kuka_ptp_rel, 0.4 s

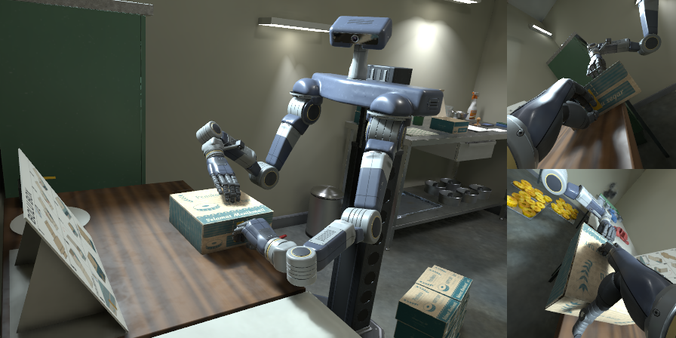R joints -6 38 1 84 50 -103 -60, 493 -14 889, 2 22 -98, 8 97 22, 96, tips 14 -36 106, 22 130 106, 4 129 109, -13 131 105, -31 125 83. L joints 34 45 -17 42 96 -107 -96, 529 208 857, 7 -74 -67, -6 67 -74, 5, tips 15 -39 123, 21 -62 125, 4 -57 125, -13 -59 122, -27 -61 110. Torso joints 520. Base. Camera 1017 1045 1358, -48 -83 -29, -87 48 8

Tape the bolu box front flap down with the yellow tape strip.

R: PTP_REL {A1 -0.37, A2 -7.21, A3 2.63, A4 10.56, A5 2.91, A6 1.47, A7 3.40}
R: SET_middle({middle_x -0.2, middle_y 5.8, middle_z -2.4})
L: PTP_REL {A1 7.42, A2 -6.80, A3 0.07, A4 18.09, A5 -0.01, A6 2.35, A7 11.75}
L: GRIP(18.3)
L: SET_thumb({thumb_x 0.2, thumb_y 4.7, thumb_z -0.1})
L: SET_index({index_x -0.2, index_y -5.2, index_z 0.2})
L: SET_middle({middle_x 0.0, middle_y -4.8, middle_z 0.0})
L: SET_ring({ring_x 0.0, ring_y -5.6, ring_z 0.0})
L: SET_little({little_x 0.1, little_y -4.3, little_z 0.0})
